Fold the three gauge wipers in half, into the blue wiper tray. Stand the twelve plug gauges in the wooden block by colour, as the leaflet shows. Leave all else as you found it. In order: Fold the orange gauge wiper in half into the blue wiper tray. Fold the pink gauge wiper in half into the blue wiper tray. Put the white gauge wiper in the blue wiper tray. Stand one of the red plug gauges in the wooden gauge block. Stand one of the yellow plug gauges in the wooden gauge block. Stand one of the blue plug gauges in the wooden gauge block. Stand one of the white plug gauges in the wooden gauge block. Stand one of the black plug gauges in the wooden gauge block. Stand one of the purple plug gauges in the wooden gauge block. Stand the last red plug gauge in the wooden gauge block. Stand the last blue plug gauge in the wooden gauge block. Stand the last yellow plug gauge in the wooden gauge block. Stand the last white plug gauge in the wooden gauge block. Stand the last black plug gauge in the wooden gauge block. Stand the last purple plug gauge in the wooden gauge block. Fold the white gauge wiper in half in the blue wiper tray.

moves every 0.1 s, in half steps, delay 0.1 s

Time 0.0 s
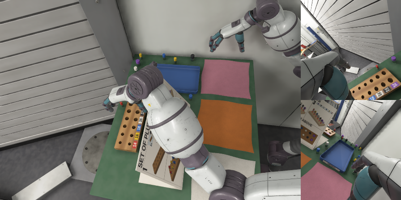C557 R572693441499600500402499521119t521487652i530630654m506630655e674720421 L454675355500600500598500480119t521514652i530370654m506370654e540682273

hold
R493502492500496500500t500503501i500497501m500496500e508494512
R483506479500492500500t500507501i500493501m500493500e519482531
R472512465500484500500t500510501i500490501m500490500e512482533
R462516452500478500500t500511500i500490500m500489500e492492519
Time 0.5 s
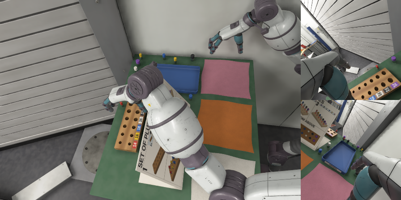C557 R570694438500600500401500517112t521492653i530624655m506625654e676718424 L454675355500600500598500480119t521514652i530370654m506370654e540681273

R452518439500474500500t500510500i500490500m500489500
R445518431499472502500t500510500i500490500m500489500
R442522428499470502500t500510500i500490500m500489500
R501502498500498500500t500511500i500490500m500489500
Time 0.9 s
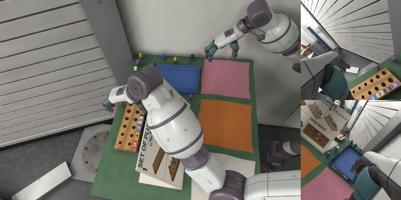C557 R564696431500600501400500505085t522505653i530610655m506611654e674717428 L453675355500600500598500480119t521514652i530370654m506370654e540681273

R500502497t500512500i500489500m500489500
R498500499500500500500t500511500i500489500m500489500
Rt500510500i500490500m500494500
Rt500502500i500495500m500495500
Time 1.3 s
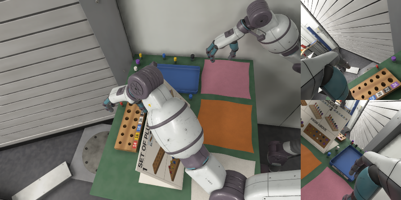C557 R564696430500600501400500505055t521520653i530595655m506596655e673717427 L454675355500600500598500480119t521514652i530370654m506370654e540681273

Rt500502500i500497500m500496500
Rt500502500
R502500501t500506499i500494499
R498500499t500501500i500499500
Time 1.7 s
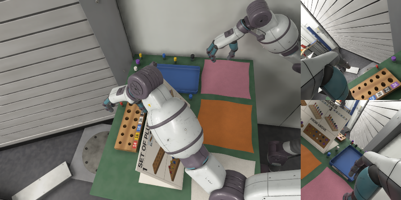C557 R564697430500600501400500505050t521522653i530593655m506593654e673717427 L454675355500600500598500480119t521514652i530370654m506370654e540682273

R489498491499496502500t500501500i500501500
R473496479500490503500e483494518
R456494465500484503500i500501500e474486530
R441488458502478507500e462478544
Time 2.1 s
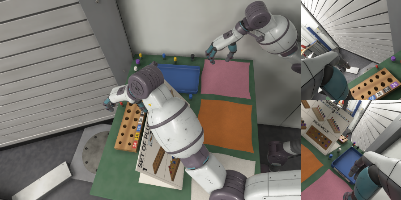C557 R562697427500600500400500501048t521524653i530592655m506592654e672717428 L454675354500600500598500479119t521514652i530370654m506370654e539682273

R496510505498500499500 L495504509 B500500499
hold
hold
hold
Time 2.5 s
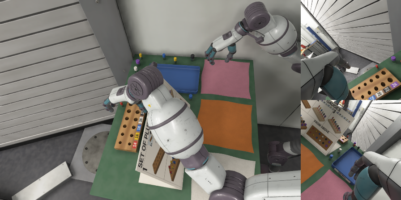C557 R561697427500600500400500501048t521524653i530592655m506592654e672716428 L454675355500600500598500479119t521514652i530370654m506370654e540682273

hold
Re495506491
Re487514477
Re481518469
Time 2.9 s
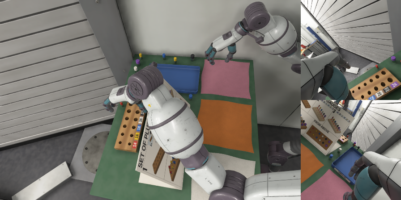C557 R562697427500600500400500501048t521524653i530592655m506592654e672717428 L454675355500600500598500479119t521514652i530370654m506370654e540682273

Re481514472
R500500497
hold
hold
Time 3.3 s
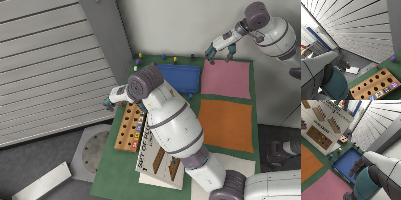C557 R562697427500600500400500501048t521524653i530592655m506592654e669720422 L454675355500600500598500479119t521514652i530370654m506370654e540682273

hold
L500484500t500498501i500502501m500503500e486480489
L500466500500502500500t500494501i500506501m500506500e473462479
L502442501500508500500t500491501i500509501m500509500e468454485
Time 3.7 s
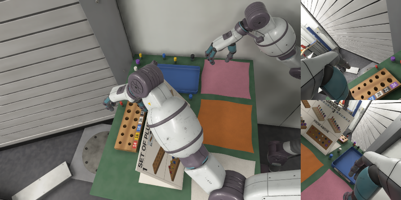C557 R562697427500600500400500501048t521524653i530592655m506592654e669720422 L454673355500600500598500479119t521512652i530372654m506371654e539681272

L509436502498514499500t500490501i500510500m500510500
L529444502500522500500t500490500i500510500m500511500
L553460501500528500500t500490500i500510500m500511500
L574480497501528498500t500489500i500510500m500511500
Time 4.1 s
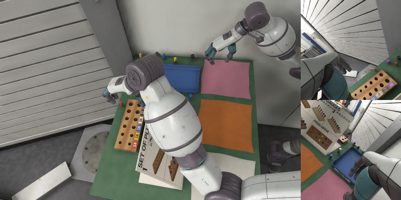C557 R562697428500600500400500501048t521524653i530592655m506592654e669720422 L460661356499600500594501465090t522498653i530387655m506386654e534674268

L585486493501526498500t500489500i500510500m500511500
L589494491500524497500t500489500i500511500m500511500
L589496491500522497500t500490500i500511500m500511500
L582498494500520497500t500491500i500511500m500511500
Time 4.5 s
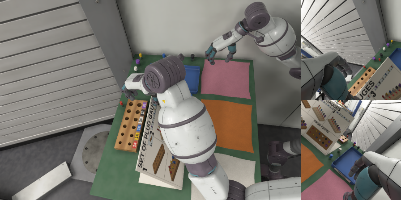C557 R562697427500600500400500501048t521524653i530592655m506592654e669720422 L475659355499600500587501451067t522486653i530399655m506398654e537678264

L571500495500518497500t500492500i500505500m500505500
L553500494500514497500t500498500i500504500m500504500
L538502497500510497500t500498500
L520502498i500503500
